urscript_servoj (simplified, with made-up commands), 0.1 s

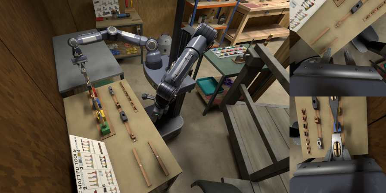R joints 23 66 57 38 -50 90 -82, 657 -242 1034, 0 34 -94, 100 0 1, 27. L joints 46 7 15 101 -10 59 -74, 374 428 1082, 12 -12 -98, -71 -71 0, 43. Torso joints 592. Base. Camera 622 800 1746, -30 -60 -74, -89 45 -1
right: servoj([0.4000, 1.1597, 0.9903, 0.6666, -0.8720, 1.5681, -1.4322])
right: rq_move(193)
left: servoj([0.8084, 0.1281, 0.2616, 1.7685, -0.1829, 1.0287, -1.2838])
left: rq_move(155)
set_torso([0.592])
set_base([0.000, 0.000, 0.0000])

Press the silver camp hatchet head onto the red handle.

right: servoj([0.4035, 1.1747, 0.9765, 0.6682, -0.8728, 1.5545, -1.4382])
right: rq_move(255)
left: servoj([0.8054, 0.1296, 0.2630, 1.7637, -0.1849, 1.0330, -1.2796])
set_torso([0.591])
set_base([0.000, 0.000, 0.0002])
